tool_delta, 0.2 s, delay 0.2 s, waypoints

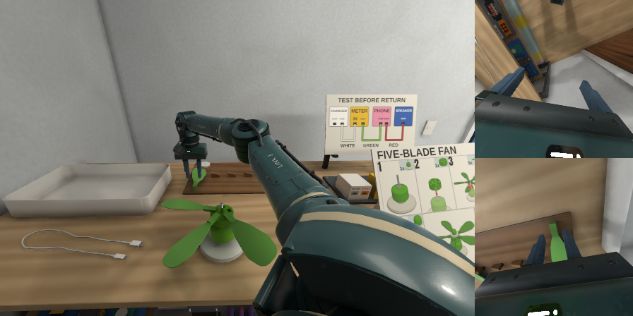R -167 351 624, 1 100 -1, -100 1 -2, 34. L -484 140 10, 0 100 0, -57 0 -82, 110. Base. Head -55 24. Camera 427, 0 41 91, 100 0 0

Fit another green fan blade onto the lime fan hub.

R499499501500500500500 L500500500 B500500500 E501500
